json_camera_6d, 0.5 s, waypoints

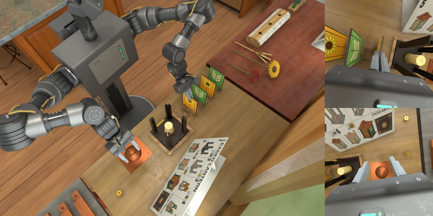R -134 199 926, 40 66 63, -66 69 -30, 60. L 148 -56 1133, 38 68 63, -71 65 -27, 4. Base. Camera 1142, -8 -46 -88
{"right": {"position": [-0.134, 0.199, 0.926], "rotation": [0.634, 0.296, -0.714, -0.659, 0.690, -0.299], "gripper": 0.060}, "left": {"position": [0.148, -0.056, 1.133], "rotation": [0.588, 0.344, -0.732, -0.714, 0.645, -0.271], "gripper": 0.004}, "base": [0.000, 0.000, 0.000]}

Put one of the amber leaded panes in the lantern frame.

{"right": {"position": [-0.134, 0.199, 0.925], "rotation": [0.634, 0.296, -0.714, -0.659, 0.690, -0.299], "gripper": 0.060}, "left": {"position": [0.121, -0.099, 0.987], "rotation": [0.189, 0.645, -0.740, -0.966, 0.258, -0.022], "gripper": 0.000}, "base": [0.000, 0.000, 0.000]}
